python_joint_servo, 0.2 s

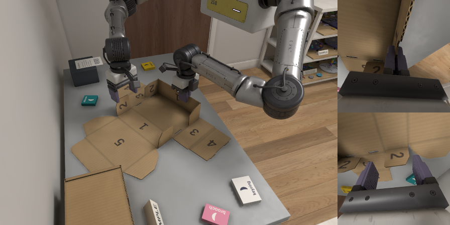R joints 78 10 -92 73 79 -83 -36, 578 2 97, 0 0 -100, 99 15 0, 72. L joints 54 36 -79 121 59 -95 -1, 382 112 57, 1 0 -100, -99 -15 -1, 2. Torso joints 401. Base. Camera 884 670 633, -46 -60 -66, -80 60 1
right.servo_j([1.353, 0.183, -1.600, 1.270, 1.384, -1.441, -0.620])
right.gripper.move(0.072)
left.servo_j([0.939, 0.631, -1.370, 2.120, 1.037, -1.664, -0.012])
left.gripper.move(0.002)
torso.move(0.401)
base.move(0.000, 0.000, 0.000)

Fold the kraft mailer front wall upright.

right.servo_j([1.363, 0.196, -1.618, 1.269, 1.399, -1.426, -0.632])
right.gripper.move(0.086)
left.servo_j([0.938, 0.630, -1.370, 2.116, 1.043, -1.661, -0.017])
left.gripper.move(0.000)
